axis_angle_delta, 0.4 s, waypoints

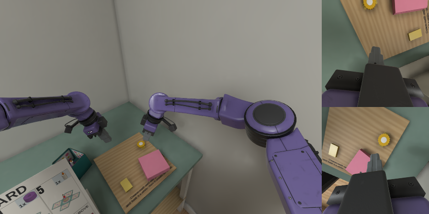R 597 -13 116, 6 31 -95, 93 -35 -6, 0. L 598 158 132, 0 -31 -95, -100 -1 0, 0. Base. Camera 136 -12 640, 79 -12 -60, -15 -99 0

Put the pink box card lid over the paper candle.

right position: -4.2 -7.8 -0.4; rotation: -0.01 0.28 -0.96 28.0; gripper: 0.0
left position: -8.5 -8.6 -0.3; rotation: 0.28 0.07 0.96 11.9
base: 0.0 0.0 0.0
